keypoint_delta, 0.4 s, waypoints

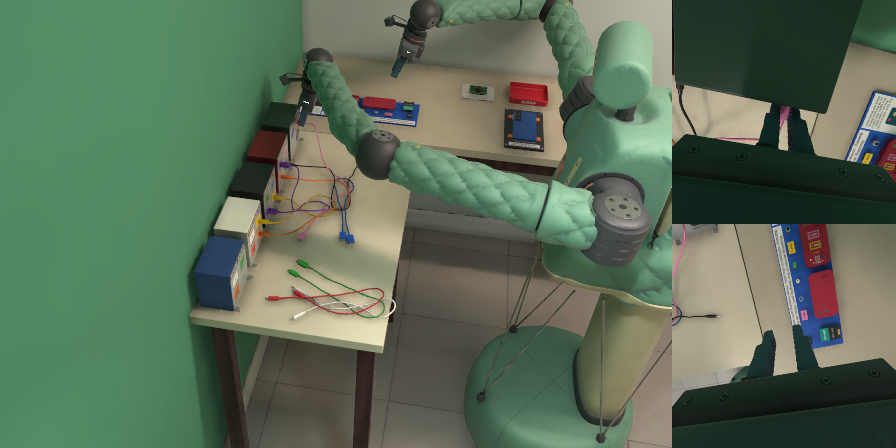R 195 1164 1944, -34 94 6, 18 0 98, 23. L -90 1274 1837, -24 97 3, 19 1 98, 11. Base. Camera 1366, 1 68 73, 100 -1 0

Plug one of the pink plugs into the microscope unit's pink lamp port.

R498502501500500500500500500 L501502500494499491498500512 B500500500
